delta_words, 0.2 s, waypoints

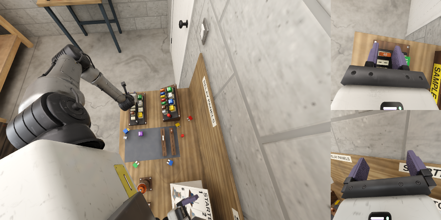R 117 513 -166, 83 -38 42, 38 -17 -91, 94. L -241 834 442, -7 71 70, 100 0 9, 35. Base. Head 56 69. Camera 906, 0 93 36, 100 0 0

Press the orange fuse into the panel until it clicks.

R right 0 L up 1 away 1 B500500500 E499500
